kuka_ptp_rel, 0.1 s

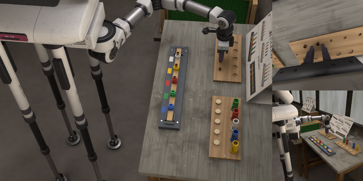R joints -66 94 85 95 85 95 149, 745 167 937, -1 0 -100, -2 100 0, 24. Torso joints 618. Base. Camera 683 -1177 2352, -16 60 -78, 98 17 -7

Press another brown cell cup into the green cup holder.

PTP_REL {A1 0.11, A2 -0.05, A3 0.09, A4 -0.15, A5 0.07, A6 -0.07, A7 0.05}
